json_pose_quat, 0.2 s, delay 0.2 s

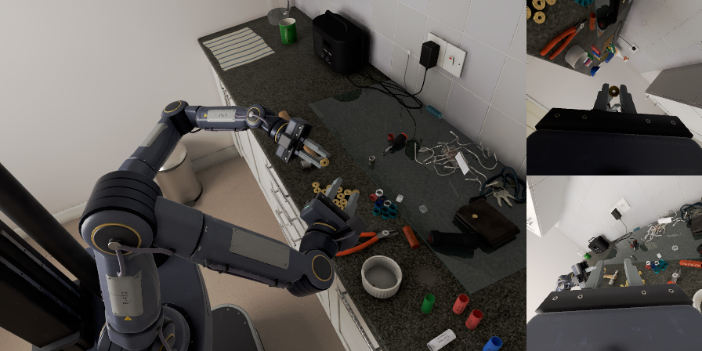R 555 -122 250, 71 69 -16, 47 -63 -62, 37. L 579 35 198, 38 -91 -15, 58 11 81, 19. Camera 307 -559 844, 13 68 -72, 92 -35 -17
{"right": {"position": [0.555, -0.122, 0.250], "rotation": [0.430, -0.759, -0.034, -0.487], "gripper": 0.037}, "left": {"position": [0.579, 0.035, 0.198], "rotation": [0.649, 0.662, 0.367, -0.073], "gripper": 0.019}}

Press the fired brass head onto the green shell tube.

{"right": {"position": [0.555, -0.122, 0.248]}, "left": {"position": [0.578, -0.015, 0.197], "rotation": [0.655, 0.610, 0.390, -0.216], "gripper": 0.000}}
